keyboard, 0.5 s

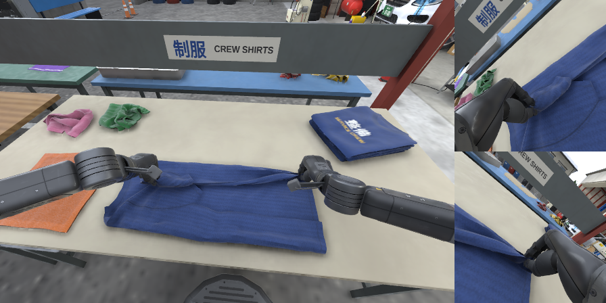R 259 511 358, 3 95 30, 8 -31 95, 0, tips 14 38 124, 21 51 126, 5 50 127, -12 47 121, -28 49 109. L -237 482 320, 0 100 0, -9 0 -100, 0, tips 15 -38 125, 22 -51 126, 3 -48 126, -12 -47 122, -28 -49 109. Base. Head 5 44. Camera 1354, 0 74 68, 100 1 0

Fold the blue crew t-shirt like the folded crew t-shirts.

R> a1 f8 s6 i2 L> a1 f26 s18
